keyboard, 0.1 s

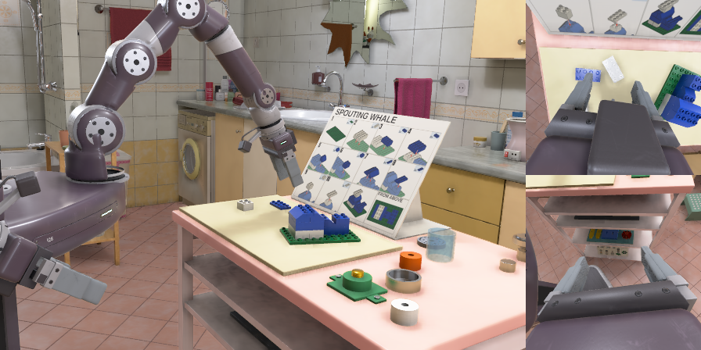R -248 298 677, 59 58 56, 71 -4 -70, 94. L 76 288 1326, 37 92 15, 38 0 -92, 72. Base. Camera 391, 1 21 98, 100 -2 0

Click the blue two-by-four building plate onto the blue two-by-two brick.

L> a4 f10 w15 q1
